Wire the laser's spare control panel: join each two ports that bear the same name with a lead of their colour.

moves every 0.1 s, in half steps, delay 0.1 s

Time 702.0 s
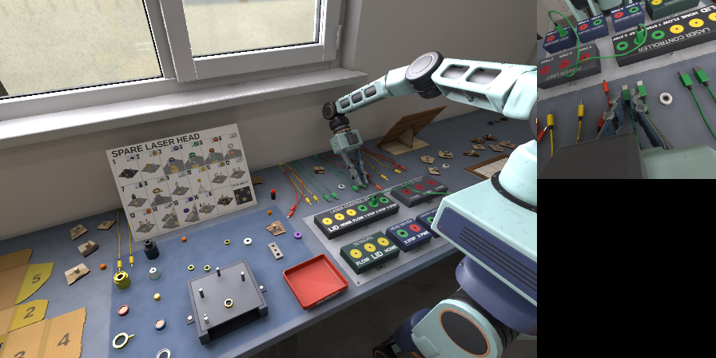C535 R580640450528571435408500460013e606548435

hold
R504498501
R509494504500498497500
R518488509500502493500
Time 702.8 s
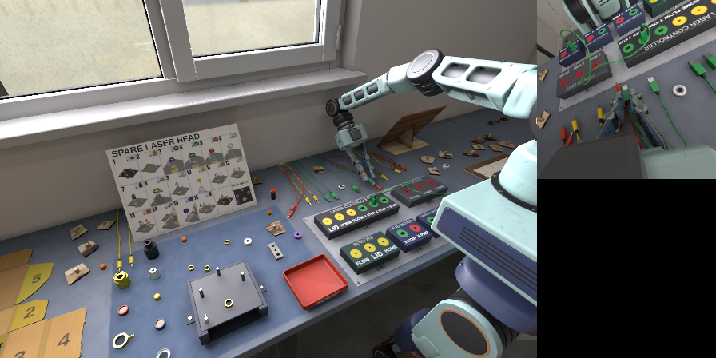C535 R587636453532568434406520474013e606546435

R542476487528560429500
R525482466531562426500
R506484449532562424500
R488480449533562425500e482460497
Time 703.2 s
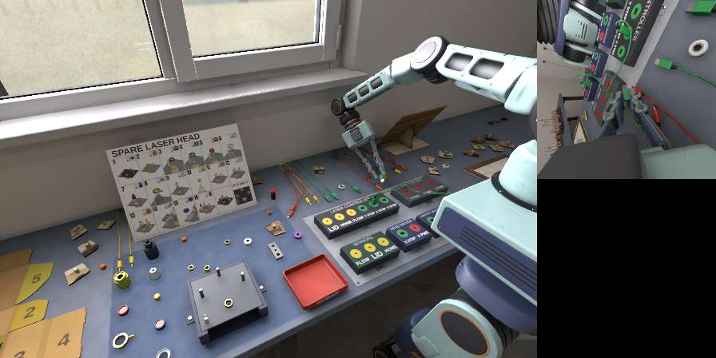C535 R594631447538563432430567523013e607539435

R479472454536564425500
R477470458538566426500
R478472456538566429500
R482476451541568428500
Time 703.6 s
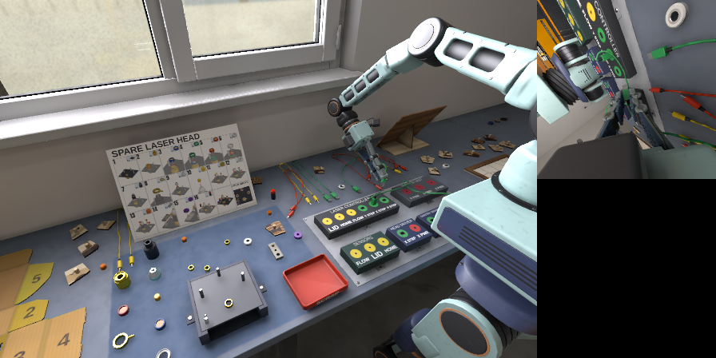C535 R590626437539560430495577563013e602528433

R486482449544570428500
R490490450545572429500
R494500455546572435500
R498510466542566444500
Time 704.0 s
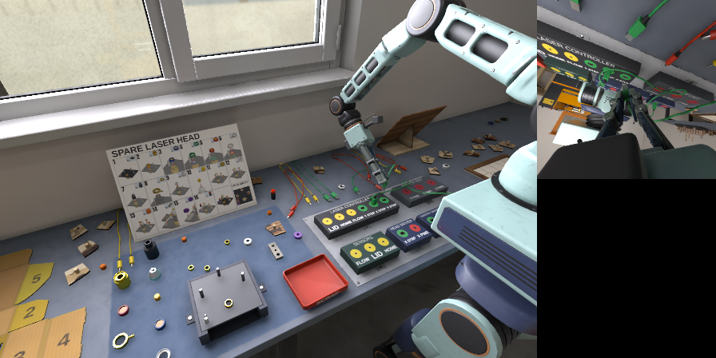C535 R587623426535563431564538567013e596514428

R501516478535556456500
R504516488526540472500
R502512494516524485500
R501508498
